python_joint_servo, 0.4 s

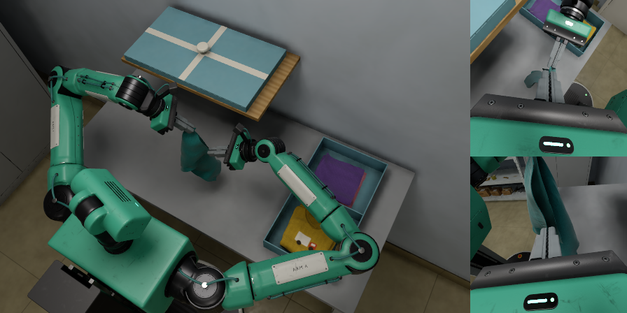R joints 91 49 -81 118 140 -47 -51, 447 -18 317, -24 88 -41, 97 26 0, 2. L joints 106 39 -62 123 104 -81 -151, 433 40 430, 28 -53 -80, -89 -46 0, 2. Torso joints 586. Base. Camera -51 -509 1452, 39 32 -86, 52 -85 -8
right.servo_j([1.580, 0.851, -1.416, 2.066, 2.450, -0.825, -0.890])
right.gripper.move(0.002)
left.servo_j([1.847, 0.678, -1.082, 2.143, 1.823, -1.413, -2.629])
left.gripper.move(0.002)
torso.move(0.586)
base.move(0.000, 0.000, 0.000)

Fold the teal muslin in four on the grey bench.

right.servo_j([1.791, 0.814, -1.544, 2.151, 2.300, -0.701, -0.590])
right.gripper.move(0.000)
left.servo_j([1.931, 0.744, -1.104, 2.178, 1.876, -1.545, -2.454])
left.gripper.move(0.000)
torso.move(0.582)
